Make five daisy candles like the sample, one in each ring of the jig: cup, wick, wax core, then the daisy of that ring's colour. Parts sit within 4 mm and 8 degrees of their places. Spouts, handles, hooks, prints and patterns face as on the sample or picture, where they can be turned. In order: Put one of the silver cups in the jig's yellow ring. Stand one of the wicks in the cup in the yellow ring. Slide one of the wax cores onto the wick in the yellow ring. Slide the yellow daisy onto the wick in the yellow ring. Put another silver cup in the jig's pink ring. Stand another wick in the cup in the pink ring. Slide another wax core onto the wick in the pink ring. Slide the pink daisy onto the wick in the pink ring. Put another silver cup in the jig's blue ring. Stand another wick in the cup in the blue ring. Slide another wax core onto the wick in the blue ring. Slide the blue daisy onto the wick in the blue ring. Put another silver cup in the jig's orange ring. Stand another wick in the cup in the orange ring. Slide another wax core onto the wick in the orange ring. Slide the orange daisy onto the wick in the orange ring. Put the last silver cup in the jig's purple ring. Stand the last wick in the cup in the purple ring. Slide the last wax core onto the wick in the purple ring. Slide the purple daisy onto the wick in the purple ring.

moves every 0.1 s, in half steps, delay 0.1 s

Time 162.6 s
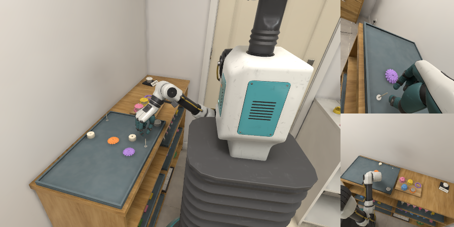C532 R477641433493600495425491434005t515532624i515561625m506543575r490540566l479539560e567631450

hold
hold
hold
hold
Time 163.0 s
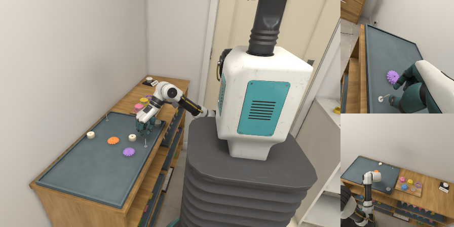C532 R478641432493600494425491434005t515532624i515561625m506543575r490540566l479539560e567631448

R497498496
R497500496
R496500498
hold
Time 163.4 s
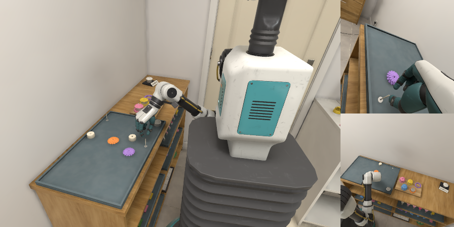C532 R478641432493600494425491434005t515532624i515561625m506543575r490540566l479539560e567631448

R499498497
hold
hold
R499516497
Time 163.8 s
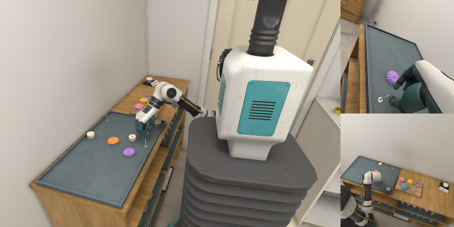C532 R477642432493600494425491434005t515532624i516561625m506543575r490540566l479539560e567631448

R499532497
R501538498
R501530498
R501518498
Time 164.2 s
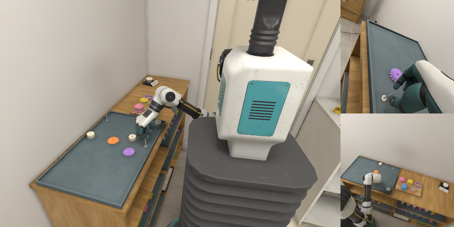C532 R477648432494600494426491434005t515532624i515561625m506543575r490540566l479539560e569632445

R499508497
hold
R499500497
hold
